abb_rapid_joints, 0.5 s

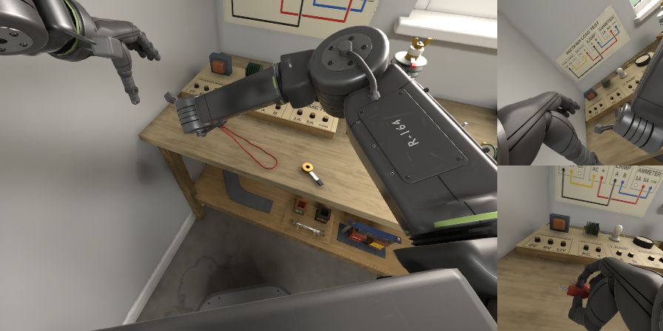R joints 100 1 -120 81 -124 70 -27, 617 47 48, 37 33 -87, 67 -74 0, 2, tips 14 27 90, 19 47 91, 6 38 53, -8 35 48, -18 35 43. L joints 145 49 -122 126 79 -52 66, 487 120 284, 23 -8 -97, -92 29 -25, 81, tips 13 10 103, 18 -89 104, 3 -90 105, -11 -90 102, -24 -88 86. Torso joints 623. Base. Camera 126 -9 483, 58 -9 -81, -15 -99 0
T_ROB_R: MoveAbsJ [99.9,1.5,-119.7,81.5,-124.4,70.3,-27.3], vmax, fine, tool0;
T_ROB_R: g_MoveTo 2.4;
T_ROB_R: Set_thumb [14.3,27.2,89.8];
T_ROB_R: Set_index [18.6,46.8,91.2];
T_ROB_R: Set_middle [5.6,37.6,52.8];
T_ROB_R: Set_ring [-8.1,35.1,47.6];
T_ROB_R: Set_little [-18.2,34.8,43.4];
T_ROB_L: MoveAbsJ [145.4,48.6,-122.2,125.6,79.0,-51.8,66.2], vmax, fine, tool0;
T_ROB_L: g_MoveTo 80.6;
T_ROB_L: Set_thumb [12.6,10.3,103.3];
T_ROB_L: Set_index [17.7,-89.0,104.3];
T_ROB_L: Set_middle [3.3,-89.5,105.3];
T_ROB_L: Set_ring [-10.5,-90.1,102.1];
T_ROB_L: Set_little [-23.7,-87.9,85.7];
Set_torso [622.9];
Set_base [0.0,0.0,0.0];

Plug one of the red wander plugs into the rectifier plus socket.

T_ROB_R: MoveAbsJ [105.8,-0.2,-121.8,80.4,-120.8,71.4,-45.9], vmax, fine, tool0;
T_ROB_R: g_MoveTo 0.0;
T_ROB_R: Set_thumb [16.0,35.7,86.4];
T_ROB_R: Set_index [17.2,38.6,86.4];
T_ROB_R: Set_middle [5.6,37.2,53.1];
T_ROB_R: Set_ring [-9.0,35.9,46.8];
T_ROB_R: Set_little [-17.7,34.0,43.8];
Set_base [0.2,-0.1,0.0];
